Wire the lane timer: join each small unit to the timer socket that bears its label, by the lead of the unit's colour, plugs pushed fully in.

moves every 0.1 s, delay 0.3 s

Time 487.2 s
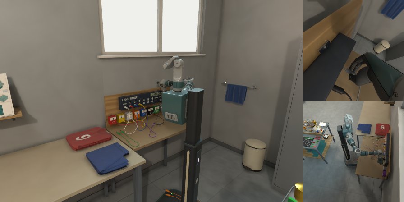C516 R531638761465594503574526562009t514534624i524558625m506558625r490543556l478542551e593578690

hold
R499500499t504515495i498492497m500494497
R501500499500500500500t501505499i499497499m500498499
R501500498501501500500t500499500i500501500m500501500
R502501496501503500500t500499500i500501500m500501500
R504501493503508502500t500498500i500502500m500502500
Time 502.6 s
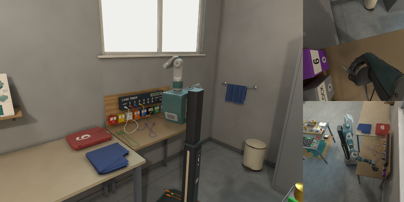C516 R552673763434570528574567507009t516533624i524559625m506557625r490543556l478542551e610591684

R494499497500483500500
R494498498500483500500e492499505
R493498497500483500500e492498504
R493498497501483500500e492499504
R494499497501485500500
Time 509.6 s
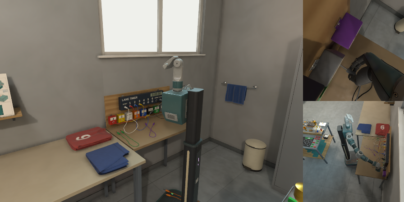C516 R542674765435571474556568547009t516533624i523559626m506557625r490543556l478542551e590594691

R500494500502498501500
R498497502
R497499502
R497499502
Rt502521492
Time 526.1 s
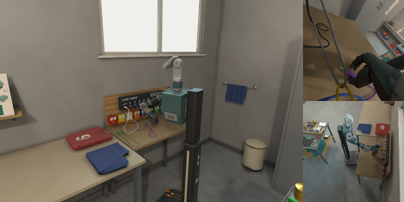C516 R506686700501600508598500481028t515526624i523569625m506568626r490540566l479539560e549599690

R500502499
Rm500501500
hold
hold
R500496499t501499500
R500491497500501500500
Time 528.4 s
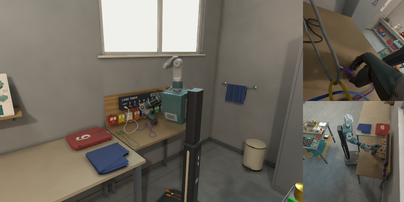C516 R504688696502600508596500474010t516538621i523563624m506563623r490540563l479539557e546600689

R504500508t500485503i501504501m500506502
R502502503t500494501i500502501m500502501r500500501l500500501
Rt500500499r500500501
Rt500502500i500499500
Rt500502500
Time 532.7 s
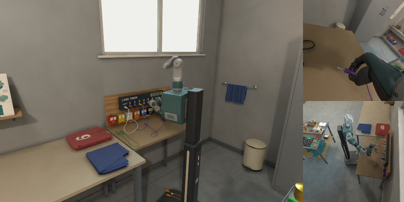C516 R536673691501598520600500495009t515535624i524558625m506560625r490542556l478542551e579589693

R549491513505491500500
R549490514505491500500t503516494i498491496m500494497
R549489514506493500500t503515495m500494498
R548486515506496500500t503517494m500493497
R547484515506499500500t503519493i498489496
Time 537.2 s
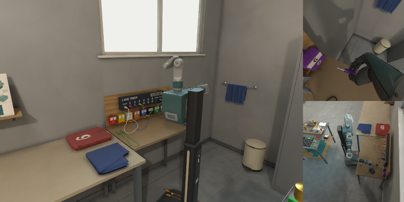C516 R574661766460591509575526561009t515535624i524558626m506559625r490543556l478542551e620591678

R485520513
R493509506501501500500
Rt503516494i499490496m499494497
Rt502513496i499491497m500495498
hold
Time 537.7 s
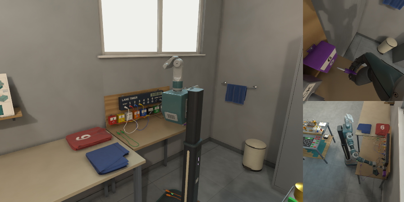C516 R564674775460591511575526561009t515535624i523558626m506559625r490543556l478542551e606596686

Rm500495498
hold
R499499498
hold
hold
R500498498
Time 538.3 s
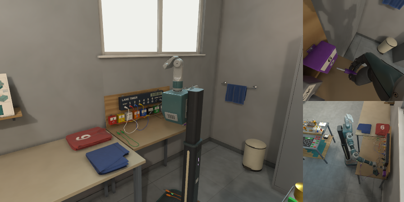C516 R564674775460591511575526561009t515535624i524558626m506560625r490543556l478542551e606596686

hold
hold
R500499498
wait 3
Rt503514495
hold
hold
R498498502496505498500
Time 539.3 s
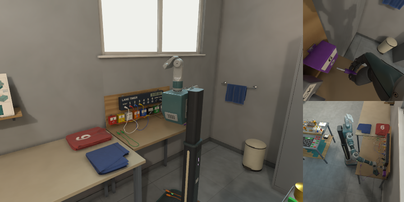C516 R564674775460591511575526561009t515535624i524558626m506560625r490543556l478542551e606596686

R495497506492510496500e467502513
R492495507490513495500t503514495e457504516
R493494506490512495500t503513496
R495496502493508496500
R496497501
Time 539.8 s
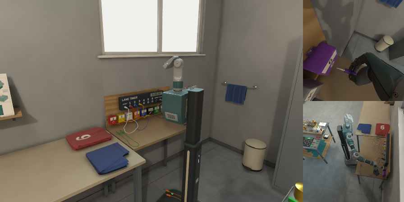C516 R563674777464593508581527552009t515535624i524558626m506560625r490543556l478542551e596596690

R498498501
R498499502
hold
hold
hold
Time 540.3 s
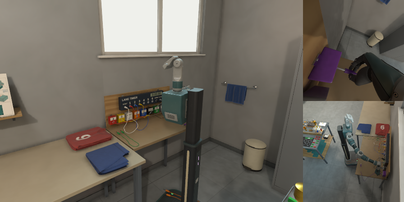C516 R561673779468595504587527541009t515535624i524558626m506559625r490543556l478542551e586598692

hold
hold
hold
R501498497
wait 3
R500499498
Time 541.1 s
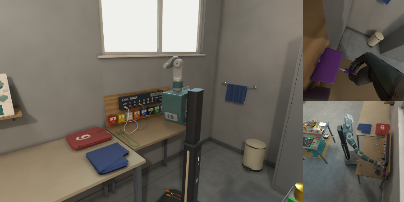C516 R560673780469595504587527542009t515535624i524558626m506559625r490543556l478542551e586598692

R499499499
hold
hold
hold
R500495499
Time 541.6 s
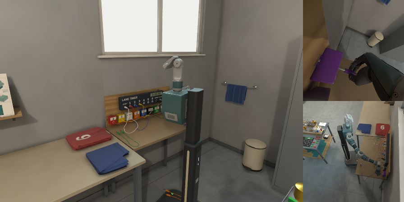C516 R560673780469595504587527541009t515535624i524558626m506559625r490543556l478542551e586598692

R499492501
R497493502501500501500
R496496502
R496497502502501501500
R496498501t504516495i498490496
R497498501t505518494i497489496m500494498
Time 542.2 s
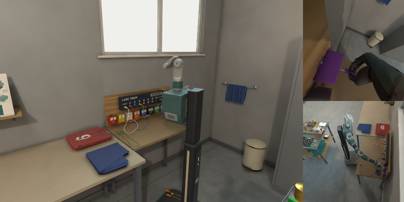C516 R560671781468595504587527542009t515535624i524558626m506559625r490543556l478542551e584598692

Rt505519493i497488495m500493497
hold
hold
R500499498t504515495i498491497m500494498
R501500497t501505499i499497499m500498500
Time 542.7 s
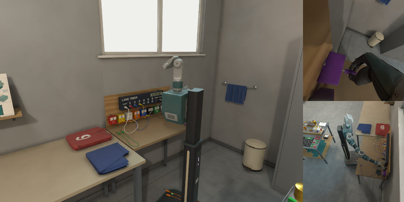C516 R559671782468595506587527541009t515535624i523558626m506559625r490543556l478542551e583598692

Rt500499500i500501500m500501500
R502500496502501501500t500499500i500501500m500501500
R504500493505503502500t500498500i500502500m500502500
R506500490508506503500t500498500i500502500m500503500
R507500489510507504500t500497500i500503500m500503500
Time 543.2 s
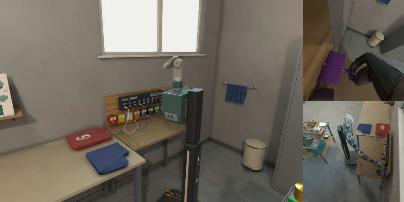C516 R559671782467594507587527541012t515533624i524559626m506560625r490543556l478542551e584598692

R507500488510507504500m500501500
R505500489510507504500i500503500r500498503l501499504
R503500492508506504500m500500501r500499503l500499503
R502499495505504503500r500498506l501498506
R501499497m500501500r500499503l500499502
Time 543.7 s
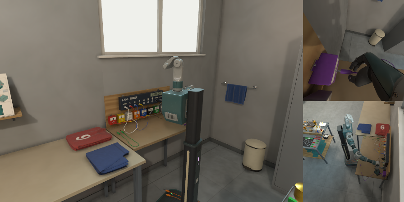C516 R562671779463590524589527536018t515530624i524562626m506563625r490543556l478542551e599596689

Rr500500502l501498503
Rr500500502l501499503
Rt500503500i500496499m500497500r500499505l501500504
R500498499500500499500t500505500i500493499m500495500
R500498500t500505500i500494500
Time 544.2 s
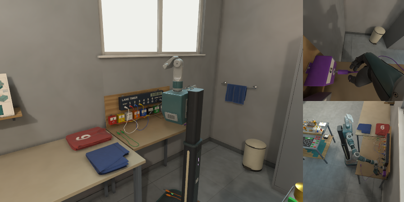C516 R562672778462587531590528533019t515530624i524564626m506564625r490541561l478539556e601595688

R499499500t500505500i500496500m500495500
Rt500505500i500495500m500495500
Rt500505500i500495500m500495500
R500499499t500501500i500495500m500495500
Rt500499500i500495500m500494500
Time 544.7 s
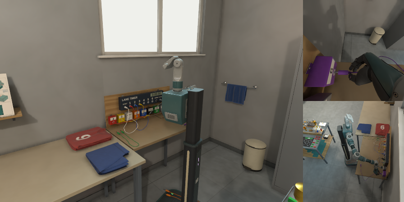C516 R562672778462587531590527533007t515535625i524557625m506558625r490540566l479539560e600595688

R499499500i500497500m500494500
R497499501i500500499m500493499
R496498502t501509498i499495499m499496498
R495498503t503522492i497490496m499491494r500500498l500500498
R493498504t505533486i495484494m498486491r500500497
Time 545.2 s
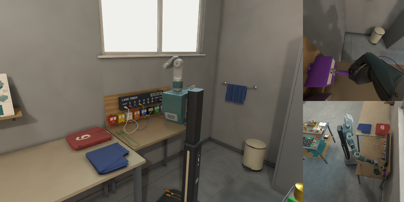C516 R562672778463587531590527533003t514534625i524551626m507552627r490540566l479539560e600596688

R492499504t506535483i495482492m498484490l501500497
R490499506r500500497
R488499507t506531486i493487494m498488493r500500497l501501497
R487499508t506526490i496488495m499491496
R488500508t506520493i498489496m499494497r500500497l500500498
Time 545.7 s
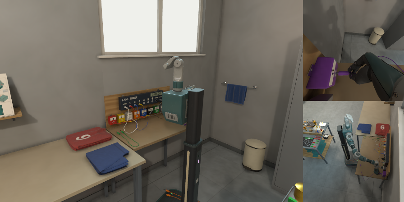C516 R562671780463588531591527532000t512537624i525549625m507548624r490540563l479539557e597596689

R491500505t505514496i500491497m499496499r500501498l500501498
R491500504t505512497i501493498m499498499l500500499
Rt505510497i500495498m500498499r500501501l500500501
hold
hold
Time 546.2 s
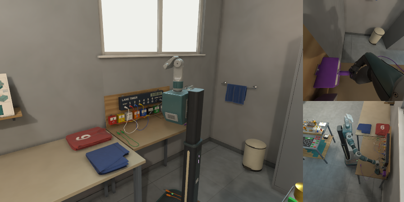C516 R560671782463588531591527532000t511537625i523550626m506548625r490540559l479540554e594597690

Rr500500502l501500502
hold
hold
R489500505
R488500506
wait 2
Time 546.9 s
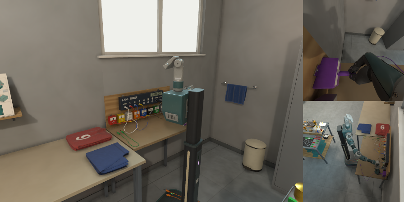C516 R560671782464588531591526532000t511536625i524549625m506548625r490541562l479540557e594597690

R495499501
R501499498t504507498i500502501m500503500r500500501
R502499498t504497499i501511501m500513500r500500502l500500502
Rt503491499i501518500m500518500r500499503l500499503
R500497499t503489500i501517500m500517500r500500502
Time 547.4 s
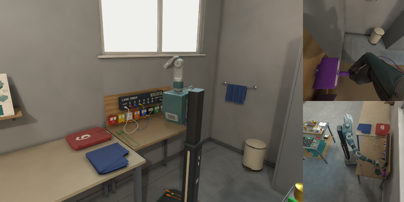C516 R560671782463588531591527533000t511535625i524549625m507549625r490541562l479540557e595597690

R502496497t501491500i499514499m500510500r500500502
R504492495t501496500i499505500m500503500r500500501
R505488494t500499500
R506485493
R507483492
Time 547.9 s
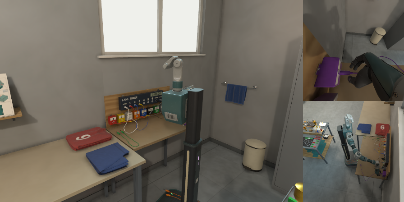C516 R560670782462588531590527534028t515525624i524569625m507569625r490541566l479539560e597596689

R509480488499499498500
R509477483499499497500
R508471473499498497500
R506466465499496498500
R501464459499495498500
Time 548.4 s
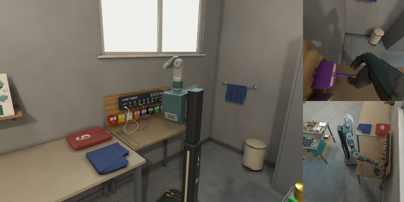C516 R565662778464588530591526534029t515525624i524569625m507568625r490540566l479539560e606593686

R494466457499495498500
R485470456499496498500
R480474457498496497500
R475477457498495497500
R472480457499495498500
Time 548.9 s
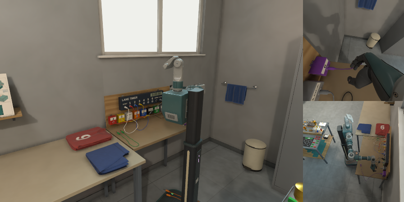C516 R565645759465590527589522539029t515525624i524569625m507568625r490540566l479539560e620590678

R469483457499495498500
R467485457499495498500
R465487459499495497500
R464490459499495497500
R462492460498495498500
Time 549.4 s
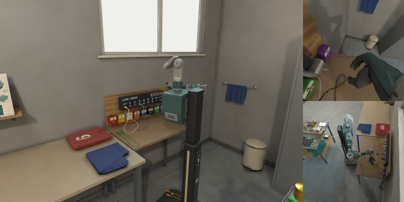C516 R552635737468592523587519546029t515525624i524569625m507568625r490540566l479539560e619590679

R461493461499496498500
R461495461499496498500
R461497462499495497500
R460498463499495497500
R459499463499496498500
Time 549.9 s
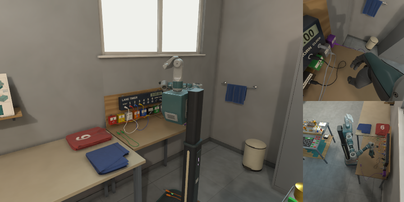C516 R533630717470593520584516553029t515525624i524569625m507568625r490540566l479539560e605589687

R459501463499496498500e453472509
R459501464500495498500e453465506
R459502465500495497500e449466502
R458506465499495497500e446469498
R458507466499496498500e445468492
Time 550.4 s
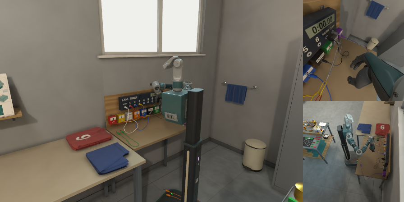C516 R512631698473595516580512559029t515525624i524569625m507568625r490540566l479539560e581581693

R458507466499496498500e444467486
R459508467500496498500e443475482
R458510468500495497500e446490483
R458513469500495498500e449502483
R458514469499495498500e451513483
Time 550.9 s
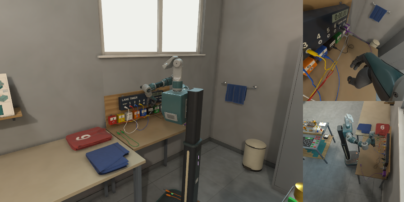C516 R491634680477596514576509565029t515525624i524569625m507568625r490540566l479539560e550565687

R459516469499496498500e452518481
R459517469500496498500
R459519470500495498500
R459520470500495498500
R460522472500496498500
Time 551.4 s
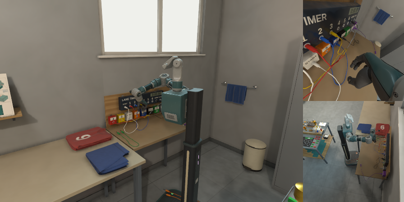C516 R469641664481597512571506570029t515525624i524569625m507568625r490540566l479539560e524570677

R461525473500496498500
R462528474500495498500
R464529475501495498500e470529465
R471525480501496498500e477533471
R479520485500497499500
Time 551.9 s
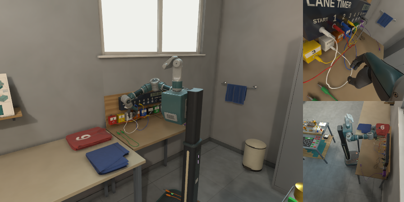C516 R448653650484598510565502576029t515525624i524569625m507568625r490540566l479539560e504580660

R490511493
R497504497e497510496
R501500500
R501500500500500500500
hold
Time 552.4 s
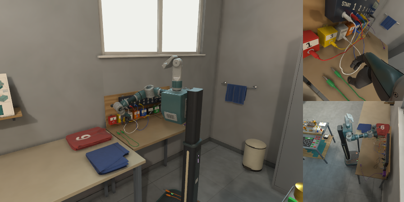C516 R436663642487599510561500579029t515525624i524569625m507568625r490540566l479539560e497591650

hold
hold
hold
R502500500
hold
